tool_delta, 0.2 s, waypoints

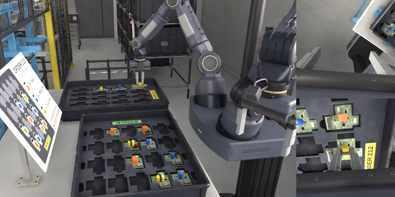R -43 527 1506, 0 100 0, 99 0 17, 18. L 277 348 580, 0 100 0, -61 0 79, 110. Base. Camera 624, 0 39 92, 100 -1 0

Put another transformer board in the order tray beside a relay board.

R502500517500500500492 L500500500500500500500
